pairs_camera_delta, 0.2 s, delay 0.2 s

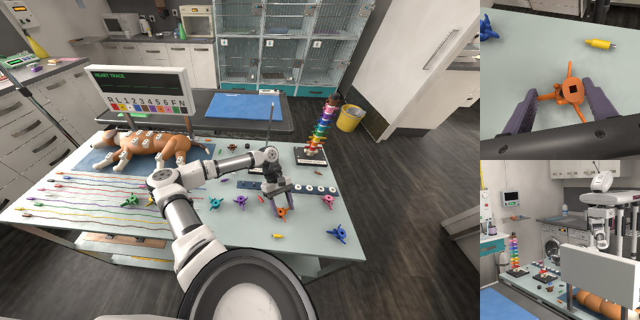R 170 195 622, 29 95 6, -91 30 -29, 61. Base. Camera 604, 0 -69 -72

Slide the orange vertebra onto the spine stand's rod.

position x=+0 y=-7 z=-7 rotation rx=+0.1 ry=+0.0 rz=+0.0 grip=-11 | base forward=+0 left=+0 turn_left=+0.0
